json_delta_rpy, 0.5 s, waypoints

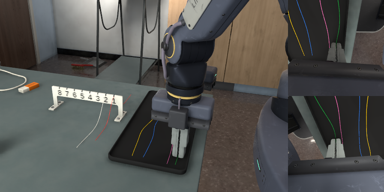R 349 -77 866, 0 0 -100, 98 -19 0, 2. L 343 110 866, 0 0 -100, -100 7 0, 2. Base. Camera 287 592 1215, 24 -87 -43, -96 -28 2

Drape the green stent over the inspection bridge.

{"right": {"position": {"x": 12.0, "y": -5.6, "z": 45.5}, "rotation": {"roll": -0.1, "pitch": -0.3, "yaw": 2.6}, "grip": 0.05}, "left": {"position": {"x": 13.4, "y": -3.6, "z": 45.3}, "rotation": {"roll": 0.0, "pitch": -0.2, "yaw": 1.0}, "grip": 0.05}, "base": {"forward": 0.1, "left": -0.2, "turn_left": 0.0}}
